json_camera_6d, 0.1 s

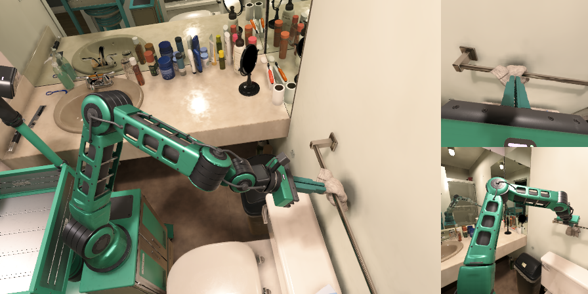R 293 121 794, 89 18 41, 11 80 -59, 3. Camera 1835, -9 -58 -81
{"arm": {"position": [0.293, 0.121, 0.794], "rotation": [0.434, -0.569, -0.698, 0.107, 0.802, -0.587], "gripper": 0.003}}

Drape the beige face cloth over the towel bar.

{"arm": {"position": [0.297, 0.133, 0.812], "rotation": [0.401, -0.574, -0.714, 0.107, 0.803, -0.586], "gripper": 0.002}}
